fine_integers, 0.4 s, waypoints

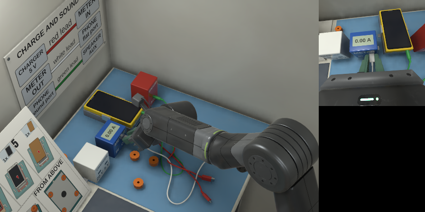R 647 -340 47, 65 -12 -75, -18 -98 0, 15. Camera 321 405 1089, 20 -63 -75, -95 -30 0
64707,-34002,4700,28703,-2531,10734,1464

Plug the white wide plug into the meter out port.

64434,-33890,4811,28721,-2530,10725,2964
